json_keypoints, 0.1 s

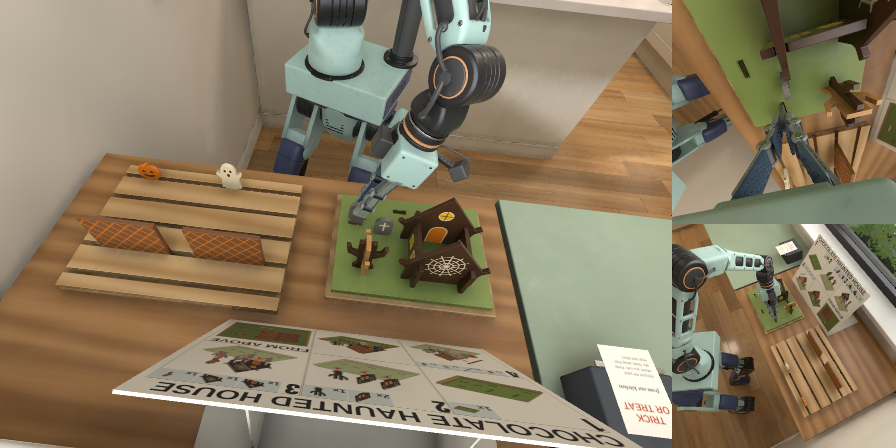R 388 240 64, 9 -30 -95, 93 35 -2, 7. Camera 772 340 545, -54 -21 -81, -45 89 7
{"arm": {"points": [376.6, 276.0, 177.9, 375.4, 235.5, 64.1, 400.6, 245.1, 63.6]}}

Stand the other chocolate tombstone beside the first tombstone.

{"arm": {"points": [376.6, 275.9, 171.9, 378.6, 236.7, 58.0, 397.4, 243.8, 57.7]}}
